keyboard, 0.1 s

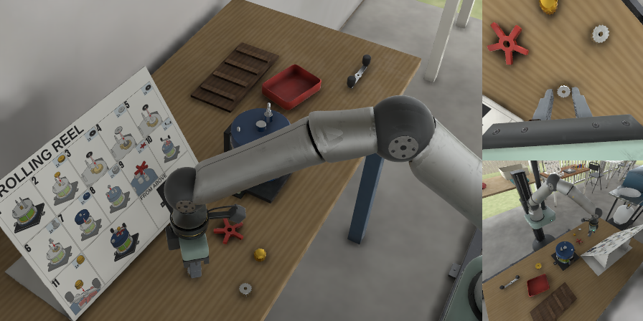R -87 1023 669, 0 100 0, 22 0 -98, 32. Camera 1056, 0 74 68, 100 -1 0

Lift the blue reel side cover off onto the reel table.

> d7 r18 w13 e8
